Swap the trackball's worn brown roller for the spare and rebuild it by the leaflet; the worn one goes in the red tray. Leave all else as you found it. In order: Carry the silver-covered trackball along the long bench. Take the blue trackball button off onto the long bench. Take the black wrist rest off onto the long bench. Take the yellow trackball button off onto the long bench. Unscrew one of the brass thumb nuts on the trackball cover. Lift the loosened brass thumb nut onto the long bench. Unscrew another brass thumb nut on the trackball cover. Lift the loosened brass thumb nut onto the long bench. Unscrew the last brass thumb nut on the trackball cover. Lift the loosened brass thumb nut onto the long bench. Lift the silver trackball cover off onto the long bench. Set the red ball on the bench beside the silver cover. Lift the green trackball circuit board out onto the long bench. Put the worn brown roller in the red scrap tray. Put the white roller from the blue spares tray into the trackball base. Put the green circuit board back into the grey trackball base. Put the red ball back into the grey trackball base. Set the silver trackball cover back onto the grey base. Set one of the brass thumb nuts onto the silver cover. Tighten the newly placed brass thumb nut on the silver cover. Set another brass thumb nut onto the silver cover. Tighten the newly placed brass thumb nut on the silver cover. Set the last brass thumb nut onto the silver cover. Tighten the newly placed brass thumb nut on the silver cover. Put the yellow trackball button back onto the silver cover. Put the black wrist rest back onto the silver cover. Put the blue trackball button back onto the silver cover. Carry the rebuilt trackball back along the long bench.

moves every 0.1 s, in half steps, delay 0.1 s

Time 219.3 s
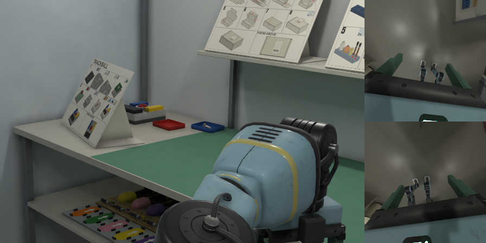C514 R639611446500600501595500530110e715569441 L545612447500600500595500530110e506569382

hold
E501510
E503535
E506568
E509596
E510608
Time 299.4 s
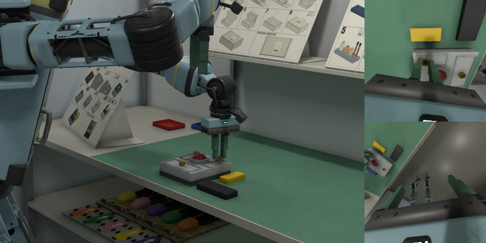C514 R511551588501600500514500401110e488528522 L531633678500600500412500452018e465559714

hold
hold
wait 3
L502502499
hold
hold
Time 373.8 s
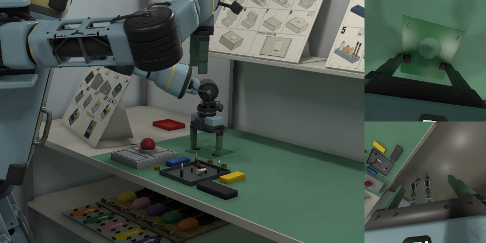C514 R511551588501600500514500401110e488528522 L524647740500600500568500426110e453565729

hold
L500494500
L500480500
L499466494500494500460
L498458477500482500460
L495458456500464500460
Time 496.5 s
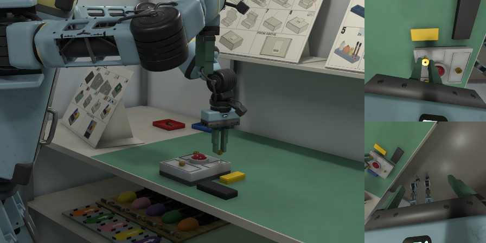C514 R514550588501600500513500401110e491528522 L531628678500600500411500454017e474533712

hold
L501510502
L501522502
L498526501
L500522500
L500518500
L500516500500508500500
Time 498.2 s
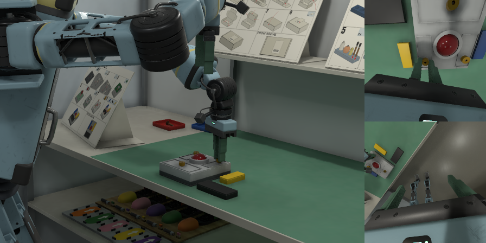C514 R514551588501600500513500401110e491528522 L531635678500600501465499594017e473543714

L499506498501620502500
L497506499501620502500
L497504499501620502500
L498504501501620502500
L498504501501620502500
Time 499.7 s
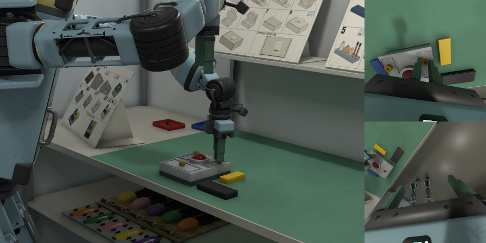C514 R514550588501600500513500401110e491528522 L531635678500600500521500402017e472547716

L501504502500538500500
L501504502500510500500
hold
L500500500
hold
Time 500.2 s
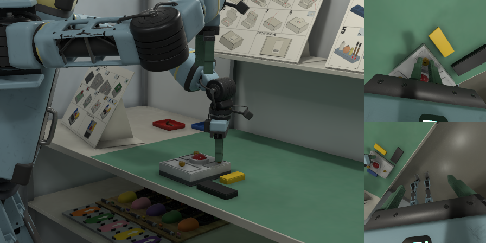C514 R514550588501600500513500401110e491528522 L531635678500600500482500402017e471547716

hold
hold
hold
L500502500500452500510
L503504501500406500500
L501504502500388500500
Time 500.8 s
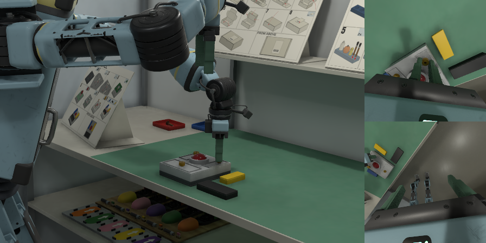C514 R514550588501600500513500401110e491528522 L531635678500600500507500400025e471547716

L500502500500386500500
L500500500499388498500
L499500498499388498500e502494499
L500500500500386500500
L500500500500386500500
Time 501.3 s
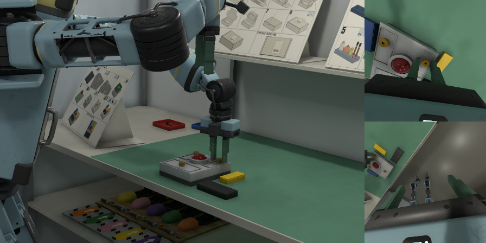C514 R514550588501600500513500401110e491528522 L531635678500600500590500457027e471547716

L500500500499386498500
L500500500499388498500
L500500500500388500500e503494497
L500500500500386500500
L500500500499386498500
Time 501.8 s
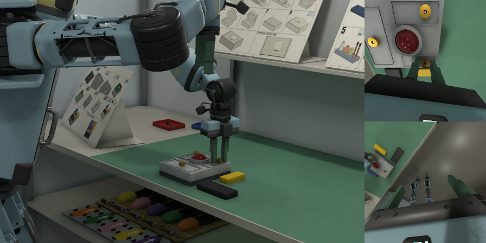C514 R514551588501600500513500401110e491528522 L531635678500600500582500558027e472547715

L500500500499386498500
L500500500500386500500
L500500500500388500500e503492497
L500500500499388498500
L500500500499386498500
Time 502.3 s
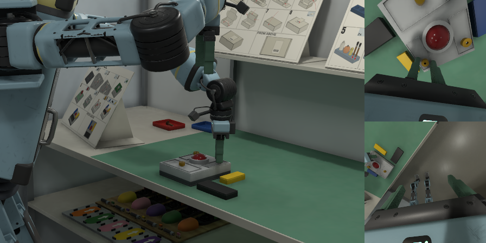C514 R514551588501600500513500401110e491528522 L531635678500600500478500598027e472545715

L500500500500386500500
L500500500500388500500
L500500500500386500500
L500500500499384498500e503490497
L500500500499382498500
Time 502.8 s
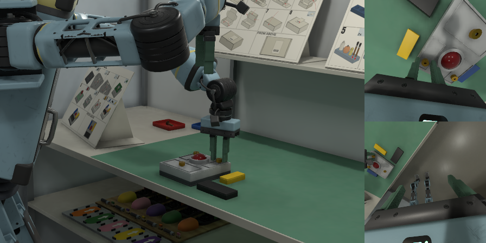C514 R514550588501600500513500401110e491528522 L531635678500600500407500537027e472545715

L500498500499382498500
L500502500498390501485
L500500500498432501500
L500500500500486500500
L500500500500548500500
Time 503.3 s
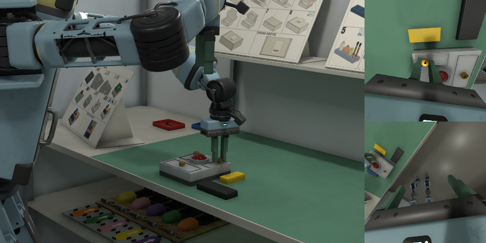C514 R514551588501600500513500401110e491528522 L531635678500600500411500455018e473544714

L500500500501594502500
L500500500501612502500
L500500500500614500500
L500500500500614500500e500500500
L499500498500614500500
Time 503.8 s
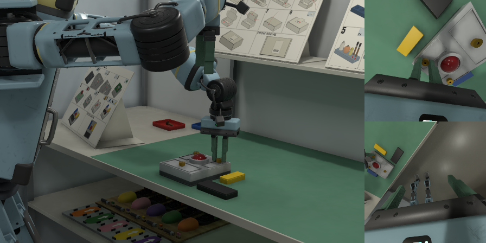C514 R514550588501600500513500401110e491528522 L531635678500600500409500542018e472545715

L499500498500614500500
L499500498501612502500
L499500498501612502500
L500500500500614500500
L498500501500614500500
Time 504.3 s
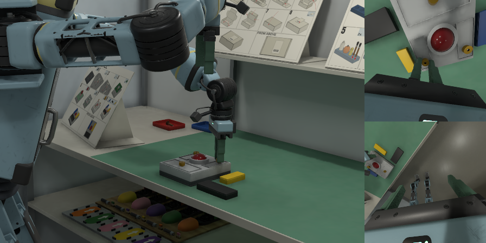C514 R514551588501600500513500401110e491528522 L531635678500600500492500600018e472546715

L498500501500614500500
L498502501501612502500e502498499
L498502501501612502500
L498502501500614500500
L498502501500614500500
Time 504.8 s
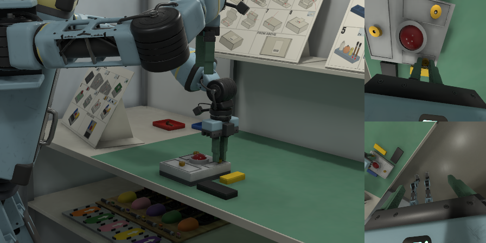C514 R514551588501600500513500401110e491528522 L531635678500600500583500555018e472546715

L498502501501612502500
L498502501503612501500
L498502501503614501500
L499502503501614502500
L501502502501614502500e501498497
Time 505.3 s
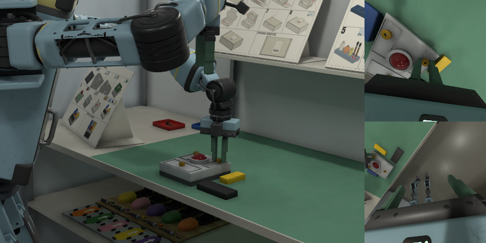C514 R514551588501600500513500401110e491528522 L531635678500600500583500444018e471548716

L501502502501612502500
L501502502501612502500
L501502502501614502500
L501502502500608500500
L501502502502570499500
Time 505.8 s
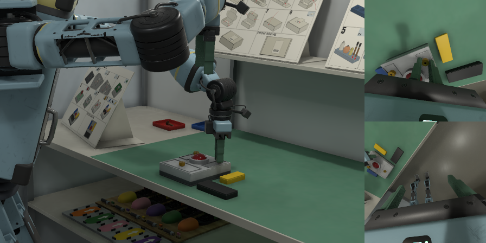C514 R514551588501600500513500401110e491528522 L531635678500600500503500400018e471548716

L500502500502528499500
hold
hold
L500502500500452500510
L500502500500404500509e502494495
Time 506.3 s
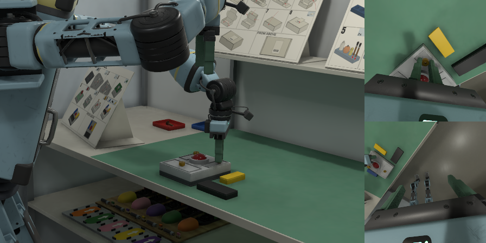C514 R514551588501600500513500401110e491528522 L531635678500600500494500400019e471548716

L500502500500386500500
L502496499499386498500
L500500500499386498500
L500500500499386498500
L500500500500388500500
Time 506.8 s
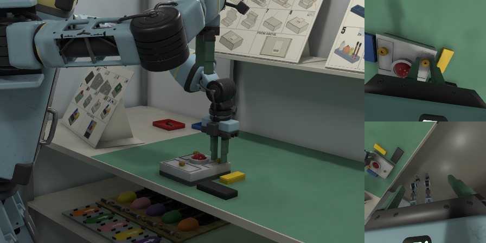C514 R514551588501600500513500401110e491528522 L531635678500600500579500438027e471547715

L500500500500388500500e501494497
L500500500499386498500
L500500500499386498500
L500500500499388498500
L500500500499388498500
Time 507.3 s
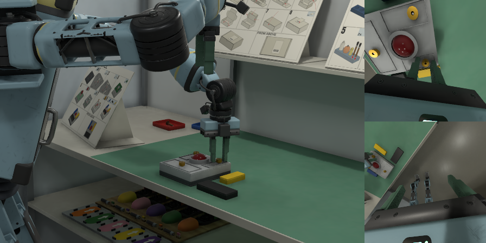C514 R514550588501600500513500401110e491528522 L531636678500600500592500539027e472547715

L500500500500386500500e503494497
L500500500498386501500
L502498499499386498500
L500500500499388498500
L500500500500388500500
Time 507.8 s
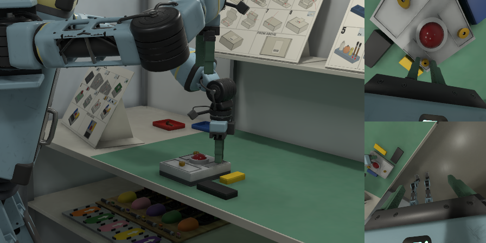C514 R514550588501600500513500401110e491528522 L531635678500600500500500600027e472546715

L500500500500386500500e502494495
L502500499500386500500
L500500500499384498500
L497504499500382500500
L500500500500382500500e503492497
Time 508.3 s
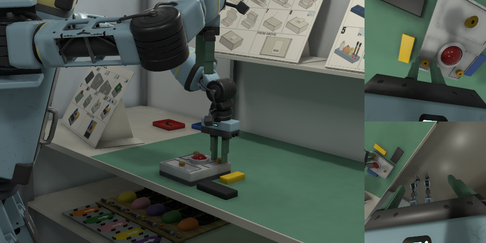C514 R514551588501600500513500401110e491528522 L531636678500600500418500557027e472545715

L500498500500392500485
L500500500500436500500
L500500500500492500500
L500500500500554500500
L500500500500598500500
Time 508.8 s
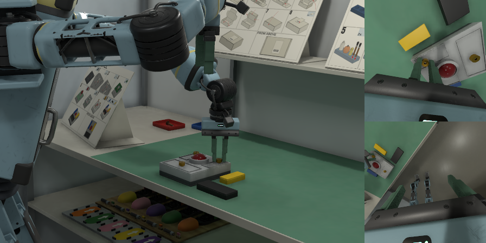C514 R514550588501600500513500401110e491528522 L531635678500600500401500516018e473545714

L500500500500614500500
L500500500500614500500
L500500500501612502500
L500500500501612502500
L500500500500614500500e502498499
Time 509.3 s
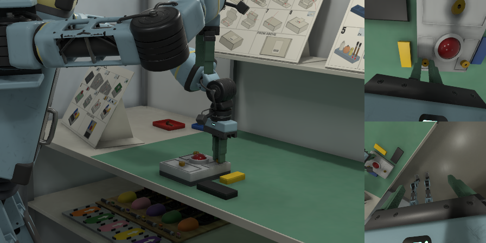C514 R514550588501600500513500401110e491528522 L531635678500600500466500594018e472546715

L500500500500614500500
L500500500500614500500
L500500500500614500500
L500500500500612500500
L500500500503612501500
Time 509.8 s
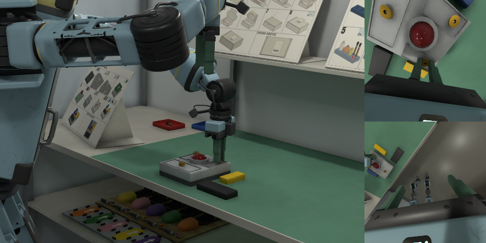C514 R514551588501600500513500401110e491528522 L531636678500600500558500582018e472546715

L500500500503614501500
L500500500500614500500
L500500500500614500500
L500500500501612502500e502498499
L500500500501612502500
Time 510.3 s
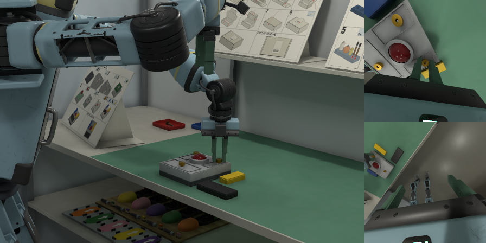C514 R514550588501600500513500401110e491528522 L531636678500600500598500479018e472547715

L500500500501614502500
L500500500501614502500
L500502500501612502500
L500502500501612502500
L500502500501614502500e501496497
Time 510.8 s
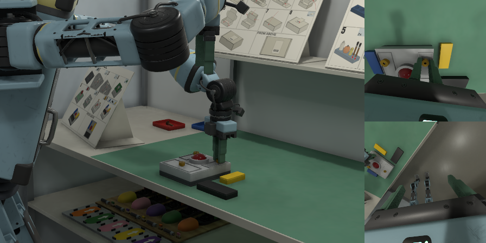C514 R514550588501600500513500401110e491528522 L531636678500600500539500408018e471548716

L500502500500604500500
L500502500500562500500
hold
hold
L500502500500492500510
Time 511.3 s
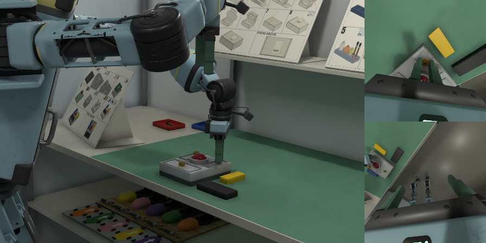C514 R514551588501600500513500401110e491528522 L531636678500600500481500402018e472548716

L500502500500454500509
L500500500500414500500
L500498500500394500500
L500498500500392500500
L500500500499390498500
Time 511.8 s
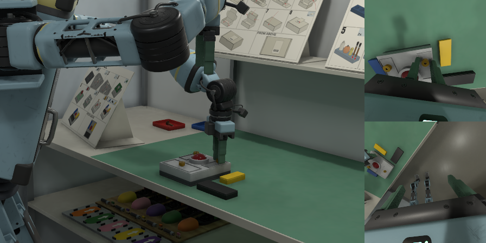C514 R514550588501600500513500401110e491528522 L531636678500600500552500415027e472548716

L500500500499390498500e501494497
L500500500500390500500
L500498500500392500500
L497504499500392500500
L500500500499390498500
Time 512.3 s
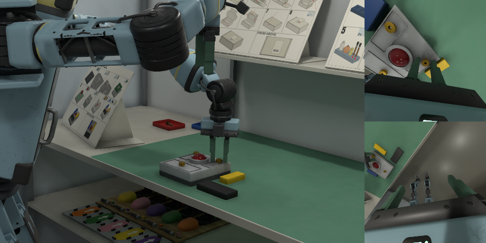C514 R514551588501600500513500401110e491528522 L531636678500600500600500490027e472547715

L500500500499390498500
L500500500500390500500e502492499
L500500500500392500500
L502498499499392498500
L501498502499390498500
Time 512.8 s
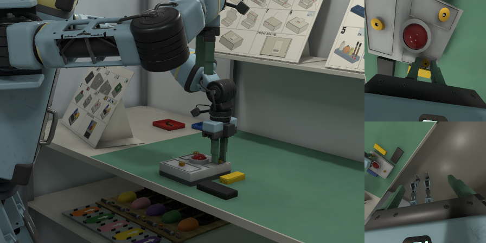C514 R514551588501600500513500401110e491528522 L531636678500600500560500580027e472547715

L500500500500390500500
L500502500500390500500
L500500500500390500500e503492497
L500500500499390498500
L502498499499392498500
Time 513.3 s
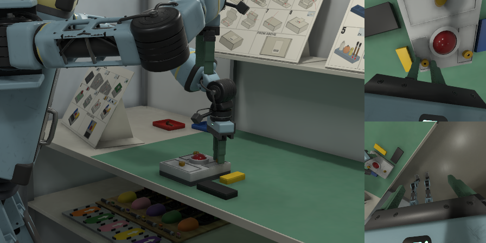C514 R514551588501600500513500401110e491528522 L531636678500600500462500592027e472546715

L498502501500392500500
L500500500500390500500
L500500500500390500500
L500500500500398500485
L500500500500438500500
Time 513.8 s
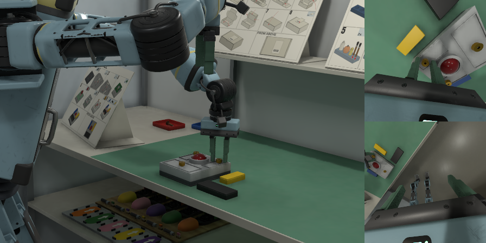C514 R514551588501600500513500401110e491528522 L531636678500600500401500515027e472545715

L500500500500488500500e501494497
L500500500500546500500
L500500500500590500500
L500500500500610500500
L500500500500614500500
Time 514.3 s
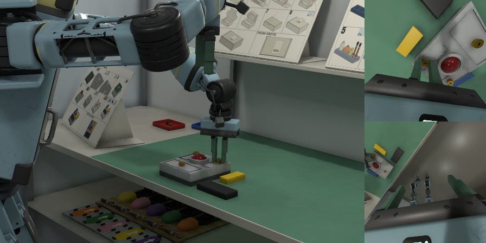C514 R514551588501600500513500401110e491528522 L531636678500600500409500542018e472545714

L500500500501614502500
L500500500501614502500
L500500500500614500500
L500500500500614500500e500496500
L500500500500614500500
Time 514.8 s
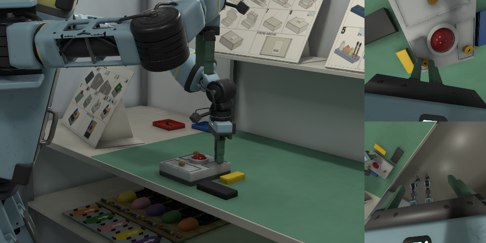C514 R514550588501600500513500401110e491528522 L531636678500600500493500600018e472547715

L500500500500614500500
L500500500500614500500
L500500500501614502500
L500500500503614501500
L500500500500614500500
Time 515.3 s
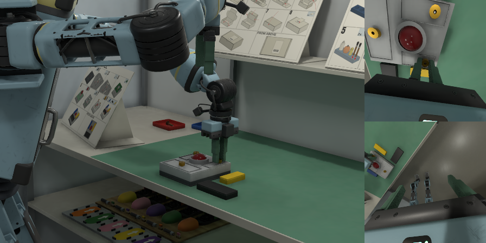C514 R514551588501600500513500401110e491528522 L531636678500600500590500544018e472547715

L500500500500614500500
L500500500500614500500
L500500500501614502500e502496499
L500500500501614502500
L500500500501614502500
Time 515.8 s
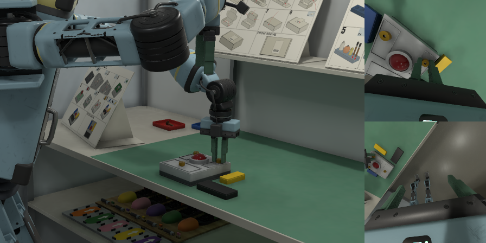C514 R514551588501600500513500401110e491528522 L531636678500600500582500443018e472548715

L500500500501614502500
L500500500500614500500
L500500500500490500500
hold
hold
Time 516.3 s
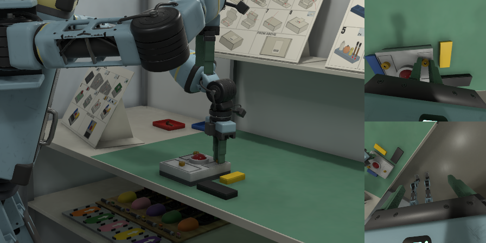C514 R514550588501600500513500401110e491528522 L531636678500600500553500415018e472548716

hold
hold
L500500500500548500500
L498500501500596500500
L498498501500612500500
